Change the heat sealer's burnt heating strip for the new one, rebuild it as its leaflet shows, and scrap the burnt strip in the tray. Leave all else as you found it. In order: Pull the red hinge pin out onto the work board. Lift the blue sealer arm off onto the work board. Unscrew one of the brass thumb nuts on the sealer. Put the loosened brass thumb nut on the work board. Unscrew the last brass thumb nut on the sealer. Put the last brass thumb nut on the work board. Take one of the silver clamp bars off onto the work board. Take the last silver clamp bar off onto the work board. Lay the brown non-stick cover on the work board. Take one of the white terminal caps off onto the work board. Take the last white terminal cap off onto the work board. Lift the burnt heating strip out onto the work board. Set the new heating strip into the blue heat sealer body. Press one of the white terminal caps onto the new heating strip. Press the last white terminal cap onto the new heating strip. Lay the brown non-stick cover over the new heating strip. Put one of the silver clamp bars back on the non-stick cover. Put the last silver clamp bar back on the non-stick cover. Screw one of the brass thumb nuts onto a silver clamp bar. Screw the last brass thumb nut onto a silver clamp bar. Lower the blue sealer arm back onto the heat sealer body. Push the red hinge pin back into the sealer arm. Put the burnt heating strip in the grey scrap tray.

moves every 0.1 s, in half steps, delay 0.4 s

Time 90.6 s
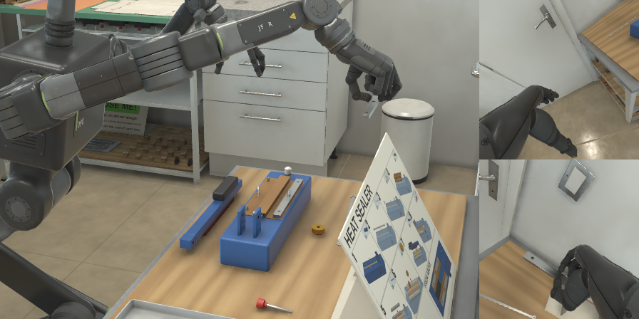C523 R566615592510599505595492471005t518532607i518559608m506545563r490543556l478541551e463588575 L498640741500600500402500518096t515512623i521394624m504394625r487393622l472396602e430645781

R497572495e500524461
R496572498e497522463
R496572500e500522472
R497574499
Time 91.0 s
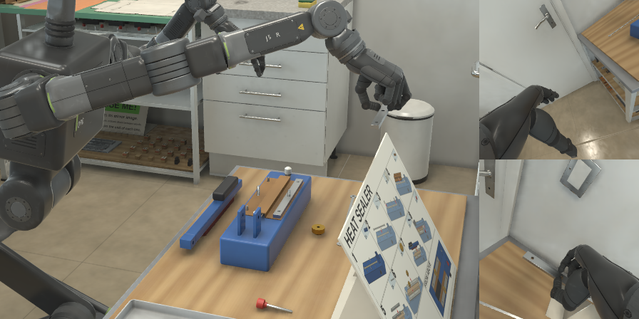C523 R570621591509599505595493471005t518532607i518559608m506545563r490543556l478541551e466592582 L499640742500600500402500518096t515512623i521394624m504394625r487393622l472396602e430645781

R496572498
R496574498
R497572499
R497572499
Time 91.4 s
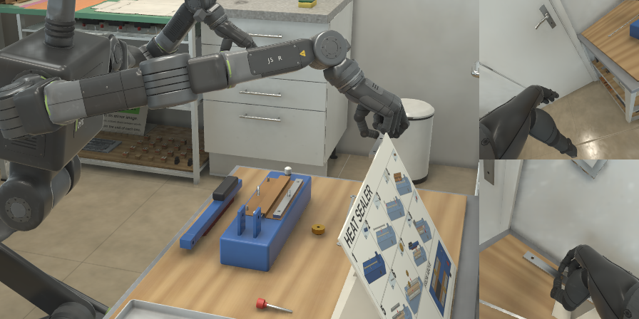C523 R570636591509599505595492471005t518532607i518559608m506545563r490543556l478541551e465597575 L498640741500600500402500518096t515512623i521394624m504394625r487393622l472396602e430645781

R497572499
R497572499e504532500
R496574498e505534501
R496572498e505534504
